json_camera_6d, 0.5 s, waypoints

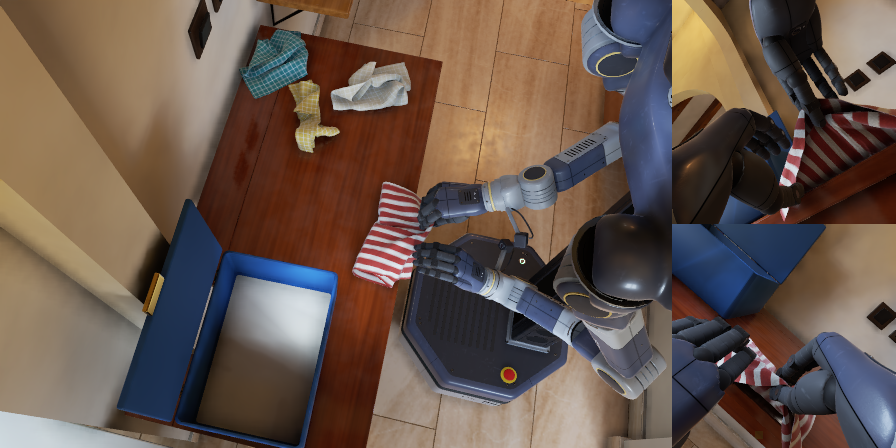R 194 -3 1260, -49 34 80, -87 -14 -47, 0, tips 18 41 125, 22 53 126, 8 51 127, -13 47 122, -28 48 109. L 182 69 1266, -95 -12 29, 21 42 88, 44, tips 15 -18 124, 21 -76 125, 4 -77 125, -12 -77 121, -28 -80 110. Base. Camera 1233, 2 -37 -93
{"right": {"position": [0.194, -0.003, 1.260], "rotation": [0.050, 0.928, -0.369, -0.871, -0.141, -0.471], "gripper": 0.000, "thumb": [0.018, 0.041, 0.125], "index": [0.022, 0.053, 0.126], "middle": [0.008, 0.051, 0.127], "ring": [-0.013, 0.047, 0.122], "little": [-0.028, 0.048, 0.109]}, "left": {"position": [0.182, 0.069, 1.266], "rotation": [0.228, -0.898, 0.375, 0.215, 0.422, 0.881], "gripper": 0.044, "thumb": [0.015, -0.018, 0.124], "index": [0.021, -0.076, 0.125], "middle": [0.004, -0.077, 0.125], "ring": [-0.012, -0.077, 0.121], "little": [-0.028, -0.080, 0.110]}, "base": [0.000, 0.000, 0.000]}

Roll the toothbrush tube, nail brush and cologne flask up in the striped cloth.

{"right": {"position": [0.194, -0.003, 1.260], "rotation": [0.041, 0.928, -0.370, -0.871, -0.148, -0.468], "gripper": 0.000, "thumb": [0.019, 0.075, 0.108], "index": [0.020, 0.034, 0.117], "middle": [0.005, 0.038, 0.120], "ring": [-0.013, 0.048, 0.122], "little": [-0.028, 0.049, 0.109]}, "left": {"position": [0.170, 0.064, 1.265], "rotation": [0.229, -0.898, 0.376, 0.216, 0.423, 0.880], "gripper": 0.044, "thumb": [0.015, -0.017, 0.125], "index": [0.021, -0.076, 0.125], "middle": [0.004, -0.077, 0.125], "ring": [-0.012, -0.077, 0.121], "little": [-0.028, -0.079, 0.110]}, "base": [0.000, 0.000, 0.000]}
